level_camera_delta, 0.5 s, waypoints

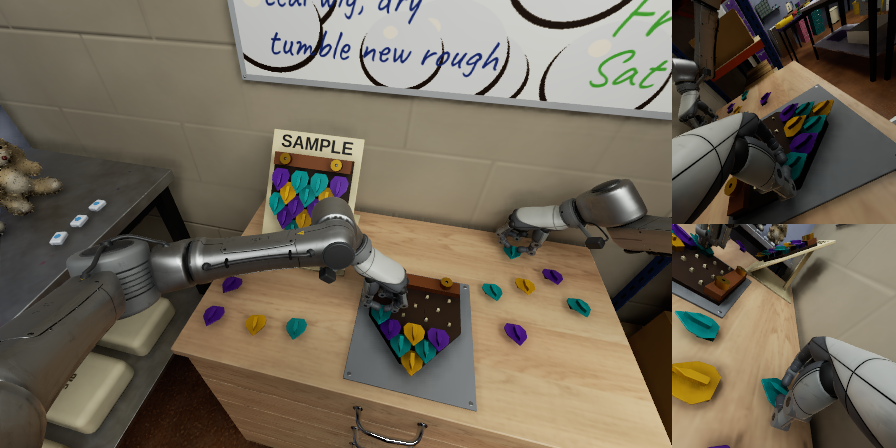R 444 617 556, -1 100 7, -85 -5 52, 5, tips 17 35 122, 18 66 124, 7 47 80, -11 44 71. L 95 606 376, -2 100 -7, -99 -1 16, 0, tips 18 -41 121, 19 -60 122, 7 -48 68, -11 -47 60. Base. Camera 637, 0 69 72, 100 0 0

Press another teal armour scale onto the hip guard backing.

R501502502500500500499t500500500i500500500m500500499r500500499 L499509502500500501501t503476489i505522488m500500500r500500500 B500500500
